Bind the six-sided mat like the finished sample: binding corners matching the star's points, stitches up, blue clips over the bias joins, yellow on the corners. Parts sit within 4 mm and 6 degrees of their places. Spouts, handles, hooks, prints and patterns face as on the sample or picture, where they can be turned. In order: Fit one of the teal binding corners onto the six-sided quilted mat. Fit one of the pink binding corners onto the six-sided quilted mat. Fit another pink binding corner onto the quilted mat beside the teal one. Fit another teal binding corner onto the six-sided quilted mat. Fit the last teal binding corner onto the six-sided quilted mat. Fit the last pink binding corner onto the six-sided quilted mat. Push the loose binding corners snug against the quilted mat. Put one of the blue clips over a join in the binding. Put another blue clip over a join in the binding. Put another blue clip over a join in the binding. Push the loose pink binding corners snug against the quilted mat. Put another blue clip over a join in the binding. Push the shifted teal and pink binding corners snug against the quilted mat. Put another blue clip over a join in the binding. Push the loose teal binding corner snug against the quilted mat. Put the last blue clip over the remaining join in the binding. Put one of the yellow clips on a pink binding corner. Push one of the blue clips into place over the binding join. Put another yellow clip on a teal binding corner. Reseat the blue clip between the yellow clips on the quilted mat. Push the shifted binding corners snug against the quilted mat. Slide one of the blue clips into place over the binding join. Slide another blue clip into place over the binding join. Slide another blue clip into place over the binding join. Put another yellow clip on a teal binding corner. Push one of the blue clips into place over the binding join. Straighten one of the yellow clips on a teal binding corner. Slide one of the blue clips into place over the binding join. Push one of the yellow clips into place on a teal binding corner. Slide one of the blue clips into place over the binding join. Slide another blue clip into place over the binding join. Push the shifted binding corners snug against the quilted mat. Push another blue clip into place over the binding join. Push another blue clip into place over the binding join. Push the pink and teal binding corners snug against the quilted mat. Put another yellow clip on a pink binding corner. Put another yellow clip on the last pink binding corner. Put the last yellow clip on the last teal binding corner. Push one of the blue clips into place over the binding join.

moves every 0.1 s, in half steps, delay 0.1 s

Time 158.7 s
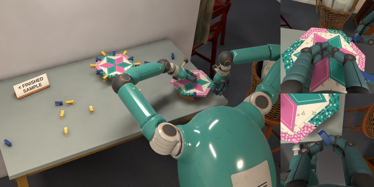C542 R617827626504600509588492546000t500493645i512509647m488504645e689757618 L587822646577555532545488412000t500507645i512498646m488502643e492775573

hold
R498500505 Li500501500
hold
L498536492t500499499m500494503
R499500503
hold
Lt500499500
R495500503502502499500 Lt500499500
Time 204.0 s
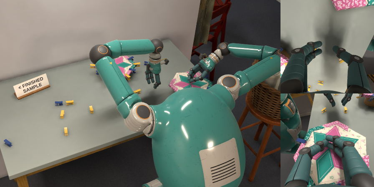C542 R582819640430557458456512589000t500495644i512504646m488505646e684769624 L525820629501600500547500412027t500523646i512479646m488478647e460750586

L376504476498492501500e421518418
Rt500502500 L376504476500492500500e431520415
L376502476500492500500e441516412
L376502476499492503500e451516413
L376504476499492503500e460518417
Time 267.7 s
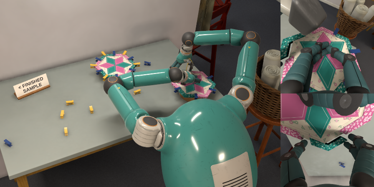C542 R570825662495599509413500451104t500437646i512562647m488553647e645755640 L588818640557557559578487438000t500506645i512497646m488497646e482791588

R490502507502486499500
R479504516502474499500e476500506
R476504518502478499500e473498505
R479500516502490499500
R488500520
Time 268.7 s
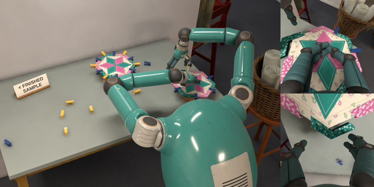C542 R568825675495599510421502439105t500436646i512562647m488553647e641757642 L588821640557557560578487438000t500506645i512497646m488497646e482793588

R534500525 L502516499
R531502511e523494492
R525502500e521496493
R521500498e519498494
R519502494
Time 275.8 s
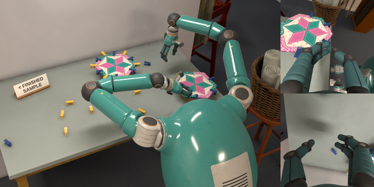C542 R549814685499600501434500425051t500460646i512532647m488525647e609759643 L574813605575558532546488412000t500506644i512498646m488498646e457784568

R460496510499494498500t500512500i500495500 L500504496
R482498505t500512500i500495500
Rt500507498i500495499m500494498
R501500502501500502500t500503500i500498500m500499500
Rt500506498i500496499m500496499
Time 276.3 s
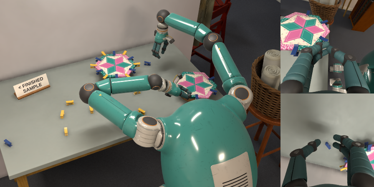C542 R542813687500600500437500422028t500476645i512522646m488520646e601761642 L574813603576557530545487411000t500506644i512498646m488498646e457785568

Rt500512497i500492498m500493498
Rt500501500i500501500m500502500 B502501500
B510505500
Rt500494502 B523512500
Rm500503501 B536519500
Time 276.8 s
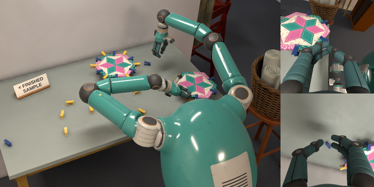C542 R540812688499600500437500422024t500479645i512520646m488520646e598760645 L573813605576558530545488411000t500506644i512498646m488498646e453785571

B543523500
B540521500
B530516500
B515508500
hold
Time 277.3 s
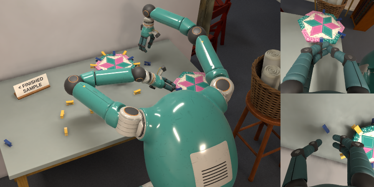C542 R521813702500600500437500422027t500477645i512522646m488522647e581761656 L554814618576557530545487411000t500506644i512498646m488497646e437785582

hold
hold
hold
hold
hold
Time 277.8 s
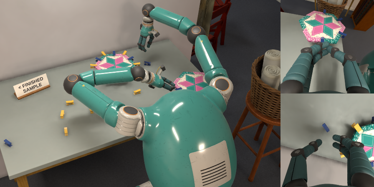C542 R522813701500600500437500422027t500477645i512522646m488522647e582761656 L554814618576557530545487411000t500506644i512498646m488497646e437785582

hold
hold
hold
hold
R500516500
R502534499
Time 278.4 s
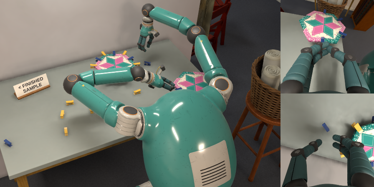C542 R522813701500600500437500422027t500477645i512522646m488522647e582761656 L554813618576557530545487411000t500506644i512498646m488498646e437785582

R503560501
R503576501
R502568499
R502544499
R500522500
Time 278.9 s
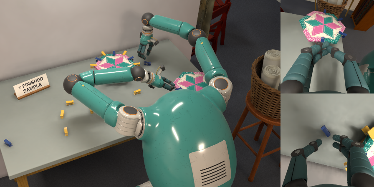C542 R522829701500600500437500422027t500477645i512522646m488522647e585768659 L554814618576557530545487411000t500506644i512498646m488498646e437785582

hold
R500500500
hold
hold
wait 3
R499508498502500499500e497496499
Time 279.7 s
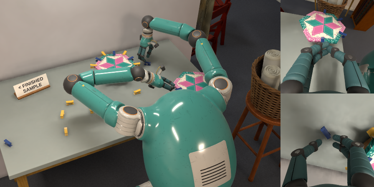C542 R522830701500600500437500422027t500477645i512522646m488522647e585769659 L554813618576557530545487411000t500506644i512498646m488498646e437785582

R496518497e499500498
R496528497500498500500e496510502
R500536500
R500532500
R500520500
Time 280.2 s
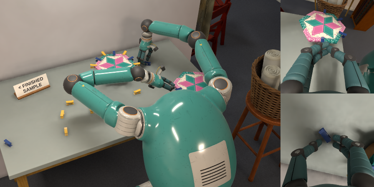C542 R522837701500600500438500422027t500477645i512522646m488522647e584770659 L554814618576557530545487411000t500506644i512498646m488498646e437785582

hold
hold
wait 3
L502500499
hold
hold
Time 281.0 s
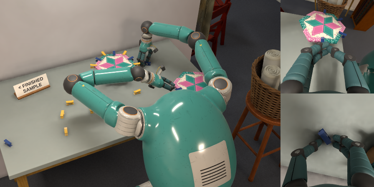C542 R522839701500600500438500422027t500477645i512522646m488522647e585771660 L555813617576557530545487411000t500506644i512498646m488498646e437785582

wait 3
R497500499t500502500i500499500m500497500
R497498499t500504500i500496500m500495500
Rm500495500
R500498500t500504500i500496500m500495500
Rt500504500i500496500m500495500
Rt500504500i500496500m500495500
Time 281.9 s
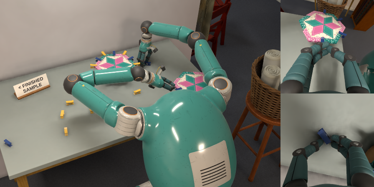C542 R522838701500600500438500422018t500482645i512518646m488516647e584771660 L555813617576557530545487411000t500506644i512498646m488498646e437785582

Rt500504501i500496501m500495500
Rt500504501i500496501m500495500
Rt500505500i500496500m500495500
Rt500506500i500494500m500495500
Rt500506500i500494500m500494500
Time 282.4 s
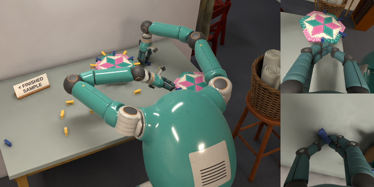C542 R522838701500600500438500422006t500488646i512513647m488510647e584771660 L555813617576557530545487411000t500506644i512498646m488498646e437785582

Rt500505500i500495500
Rt500501500
Rt500504498i500496498m500498499
Rt500506497i500494497m500497498
hold
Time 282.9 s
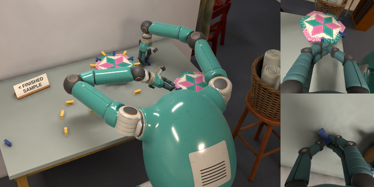C542 R522838701500600500438500422000t500492646i512510647m488504647e584771660 L555813617576557530545487411000t500506644i512498646m488497646e437785582

Rt500506497i500493497m500497498
Rm500498499
Rt500505498
Ri500492497
hold
hold
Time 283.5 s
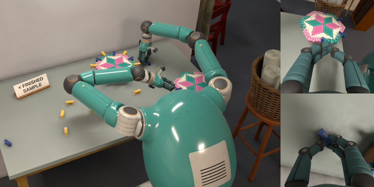C542 R522838701500600500438500422000t500493645i512510647m488503645e584771660 L555813617576557530545487411000t500506644i512498646m488497646e437785582

R500492500 L505498502
R500480500 L514492509
R510468497500506500500 L534488520
R527466492500516500500 L556488531
R550466487501530502500 L578494544e570498567
R571468480499544503500 L593500554e589500572
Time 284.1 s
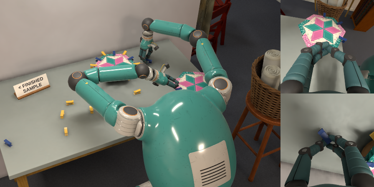C542 R525832699500600501432500427000t500493645i512510647m488503645e592766660 L564811622576557530544487411000t500506644i512498646m488497646e448784593

R587470476497554504500e603460497 L599510558e595506567
R596474471497558504500e611462490 L598522556e598514559
R596476471497560504500e610470484 L579532546e579520541
R596482471497560504500e608478476 L556542531
R596486471496560502500 L528542519
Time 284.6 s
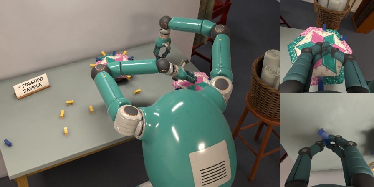C542 R549824692496600501405496470000t500493645i512510647m488503645e621757657 L588816636576558530544487411000t500506644i512498646m488497646e470788606

R597486470495562503500 L510536506
R596490471495562503500 L501528502
R596494471495562503500 L499530498
R597498473495560503500 L498532496
R593504475493556504500 L500532496
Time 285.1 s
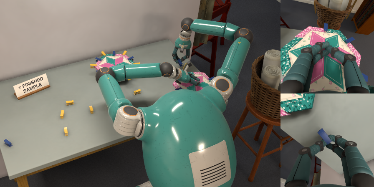C542 R575822684493600501404493526000t500493645i512510647m488503645e647758646 L590821638577555531544488411000t500507645i512498646m488500644e471793606

R578510476495548503500 Lm500498502
R557512478496536502500
R533514477498522501500
R513514477 Lm500497502
R502510483
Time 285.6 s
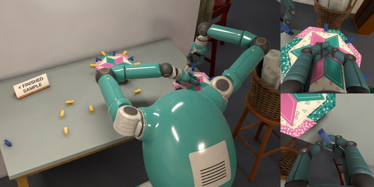C542 R590824678490599501418491556000t500493645i512510647m488503645e659763637 L590821638577555531545488411000t500507645i512498646m488500644e471793606

R501504493497500499500
Lt500499499
hold
hold
Lt500499500
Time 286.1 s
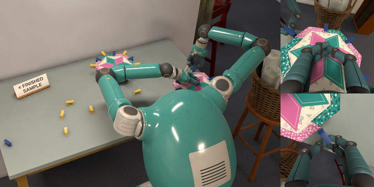C542 R591825676490600500418492557000t500493645i512510647m488503645e660763637 L590821638577555531545488411000t500507645i512498646m488500643e471793606

hold
R501502502
Lm500497503
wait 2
R500500496502504504500
R498500488503508505500 Lm500496503
R498500483
R499500482
R500500479t500504499i500491496
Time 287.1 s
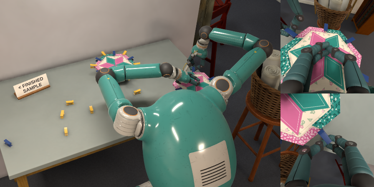C542 R590825673488599501420490559000t500493645i512510647m488503645e662764635 L590821638577555531545488411000t500507645i512498646m488500643e471793606

R500500475
R499500473
R498500471498500501500 Lt500499499
R499500478 Lt500499499
L497526499498500505500
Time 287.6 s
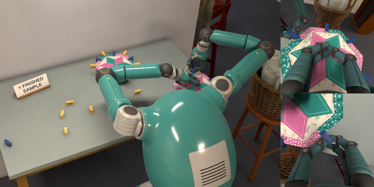C542 R590825668487599503421488560000t500495645i512512648m488504646e664765633 L590822637577556530544487411000t500509645i512498646m488504641e471793606

Lm500491505
R501502493
Lt500498499
Ri500487495m500496499 Lm500489506
R501502490t500504498i500486494m500495498
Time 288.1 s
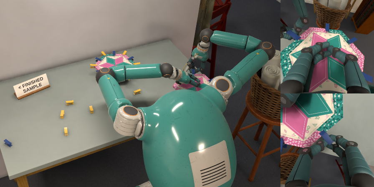C542 R590825667487599502421489560000t500495645i512512648m488504646e664765633 L591822637577556530544487411000t500510645i512498646m488505640e472793606

R502502483
R503502480
R502502478
R501502481t500506497i500487496
Lt500498499
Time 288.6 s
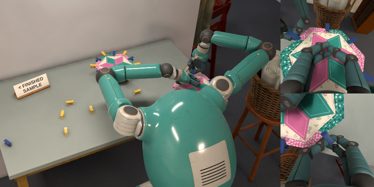C542 R590825665487599502421489560000t500495645i512515648m488503646e665765632 L591822637577556530544487411000t500510645i512498646m488506639e472793606

Lm500488506
hold
Lt500499500
Rt500505498i500490497m500497499 Lm500487507
Rt500502499i500497499m500499499
R500502500t500499500i500501500m500501500
R501502502t500497500i500502500m500502500
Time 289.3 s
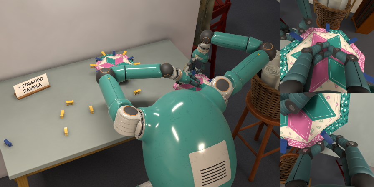C542 R590825665487599502421489560000t500495645i512514649m488503646e666765631 L591822637577556530544487411000t500510644i512498646m488505639e472793606

R500502504t500496500i500503500m500503500
R501502515t500495500i500504499m500504500
R500500525t500484500i500510498m500514500
R501490531t500484501m500515501
R499478532t500488501i500504499m500513501
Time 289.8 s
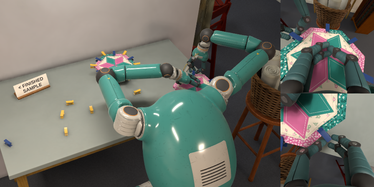C542 R590824669488599501421489560019t500482645i512522647m488514646e664764633 L591822637577556530544487411000t500510644i512498646m488505639e472793606

R490468524501490497500 Lt500500499
R478464510503478496500
R463476504503462494500e464476526 Lm500487507
R452494503504450491500i500499500m500501500e452470533
R443506504504440491500 Lt500500501
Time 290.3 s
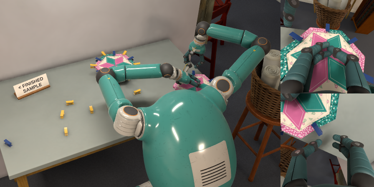C542 R585817672491600501410491542027t500477646i512523647m488521647e659761637 L591822637577556530544487411000t500511644i512498646m488505639e472793606

R442514502501436490500 Lm500486507
R444520501501438490500
R448526501501444493500
R463524499500458496500
R478520494501472497500
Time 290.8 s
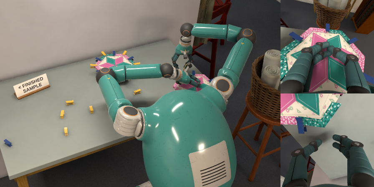C542 R570822671499600500401499488027t500477646i512522647m488522647e643756648 L591822637577556530544487411000t500511644i512498646m488505639e472793606

R497518486
R507516483500496500500
R509510491
R504504498
hold
